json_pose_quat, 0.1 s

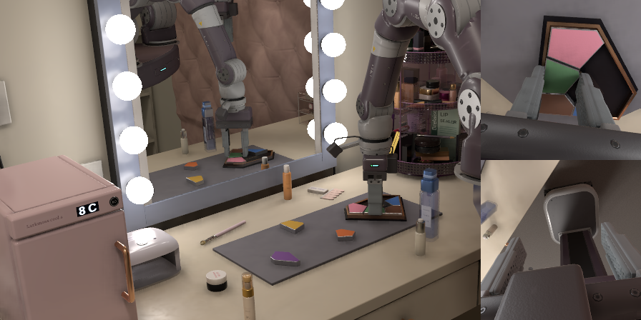R 349 37 285, 0 0 -100, 0 -100 0, 94. L 443 358 32, 0 0 -100, 100 -8 0, 40. Base. Camera -1017 428 640, 94 14 -32, 13 -99 -7
{"right": {"position": [0.349, 0.037, 0.285], "rotation": [0.001, 1.000, 0.000, -0.001], "gripper": 0.094}, "left": {"position": [0.443, 0.358, 0.032], "rotation": [0.002, -0.734, -0.679, 0.001], "gripper": 0.040}, "base": [0.000, 0.000, 0.000]}

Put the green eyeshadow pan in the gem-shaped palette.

{"right": {"rotation": [0.001, 1.000, 0.000, 0.000]}, "left": {"rotation": [0.003, -0.734, -0.680, 0.002], "gripper": 0.050}}
